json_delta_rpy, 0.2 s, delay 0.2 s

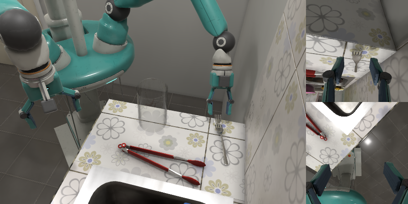R 590 -204 237, 0 0 -100, 0 -100 0, 96. L 656 296 49, 45 -28 -85, 52 85 0, 50. Camera 1067 -202 694, -62 35 -70, 50 87 -1

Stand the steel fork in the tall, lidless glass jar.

{"left": {"position": {"x": 0.5, "y": 0.2, "z": -2.6}, "grip": 0.42}}
